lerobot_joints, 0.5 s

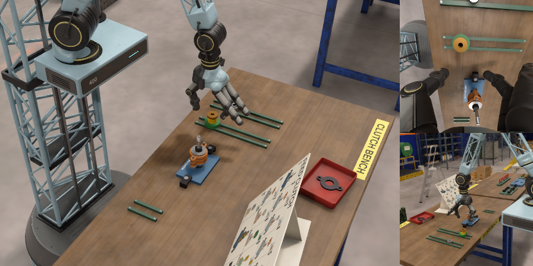R joints -27 24 -8 134 7 21 6, 499 153 121, 3 0 -100, 99 12 3, 79, tips 0 -52 176, 30 122 160, 0 50 178, -30 125 157. Torso joints 607. Base. Camera 1298 -1072 1256, -43 63 -65, 82 58 1
{"j1.pos": -27.2, "j2.pos": 23.8, "j3.pos": -8.5, "j4.pos": 133.7, "j5.pos": 7.3, "j6.pos": 21.4, "j7.pos": 6.0, "grip.pos": 52, "thumb_x.pos": 0.0, "thumb_y.pos": -52.2, "thumb_z.pos": 175.8, "index_x.pos": 30.3, "index_y.pos": 121.6, "index_z.pos": 159.8, "middle_x.pos": 0.0, "middle_y.pos": 49.9, "middle_z.pos": 177.9, "ring_x.pos": -30.3, "ring_y.pos": 124.8, "ring_z.pos": 157.0, "t1.pos": 606.9, "forward.pos": 0.0, "left.pos": 0.0, "turn_left.pos": 0.0}

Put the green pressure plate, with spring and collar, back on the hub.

{"j1.pos": -32.9, "j2.pos": 28.0, "j3.pos": -6.9, "j4.pos": 133.8, "j5.pos": 8.8, "j6.pos": 17.3, "j7.pos": 11.7, "grip.pos": 52, "thumb_x.pos": 0.0, "thumb_y.pos": -53.4, "thumb_z.pos": 175.7, "index_x.pos": 30.3, "index_y.pos": 124.5, "index_z.pos": 157.1, "middle_x.pos": 0.0, "middle_y.pos": 50.3, "middle_z.pos": 177.9, "ring_x.pos": -30.3, "ring_y.pos": 124.7, "ring_z.pos": 157.1, "t1.pos": 606.9, "forward.pos": -0.1, "left.pos": 0.0, "turn_left.pos": 0.0}
